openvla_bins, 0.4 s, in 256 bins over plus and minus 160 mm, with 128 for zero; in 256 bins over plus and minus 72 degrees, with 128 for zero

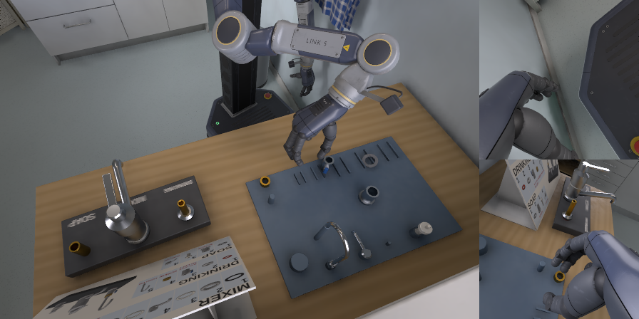R 158 -8 614, 6 72 69, -97 20 -11, 36, tips 15 21 124, 24 73 125, 6 72 125, -10 40 66, -21 39 60. L 308 -398 1466, -27 9 96, -50 -86 -6, 96, tips 15 12 123, 21 -106 124, 4 -106 125, -13 -107 122, -28 -104 102. Base. Camera 1505, 0 -50 -86

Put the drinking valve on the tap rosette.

181 98 154 130 130 132 103 128 128 128 128 128 128 128 128 128 128 128 128 128 128 128 128 128 128 128 128 128 255 128 128 128 128 128 128 128 128 128 128 128 128 128 128 128 128 128 128
